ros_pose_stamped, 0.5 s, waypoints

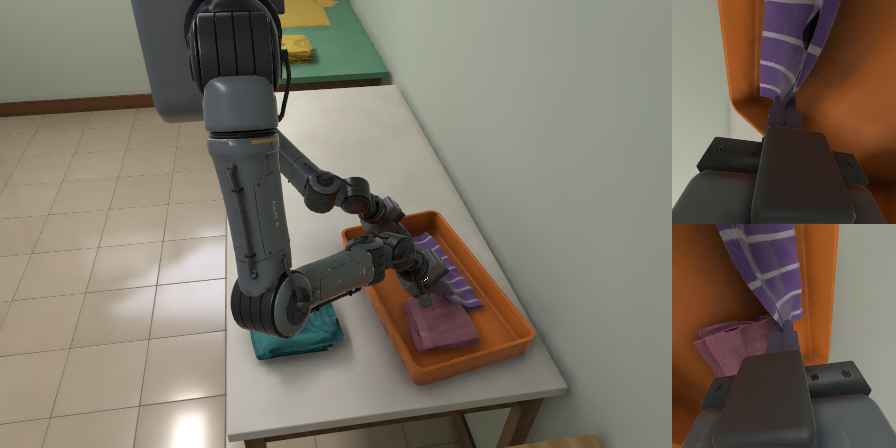R 439 -131 61, 65 9 -75, 75 11 66, 3. L 405 83 48, 65 9 -76, -75 -11 -66, 6. Base. Camera 46 -913 933, 14 76 -63, 98 -18 0
right_pose: {position: {x: 0.4392, y: -0.1315, z: 0.0608}, orientation: {x: 0.613, y: 0.708, z: 0.265, w: 0.230}}
right_gripper: {position: 0.0034}
left_pose: {position: {x: 0.4054, y: 0.0830, z: 0.0478}, orientation: {x: -0.707, y: 0.615, z: -0.230, w: 0.263}}
left_gripper: {position: 0.0056}
base: {forward: 0.0000, left: 0.0000, turn_left: 0.000}

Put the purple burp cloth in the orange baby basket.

right_pose: {position: {x: 0.4273, y: -0.1332, z: 0.0540}, orientation: {x: 0.613, y: 0.708, z: 0.265, w: 0.230}}
right_gripper: {position: 0.0036}
left_pose: {position: {x: 0.3908, y: 0.0800, z: 0.0343}, orientation: {x: -0.707, y: 0.614, z: -0.230, w: 0.263}}
left_gripper: {position: 0.0050}
base: {forward: -0.0003, left: 0.0003, turn_left: 0.000}
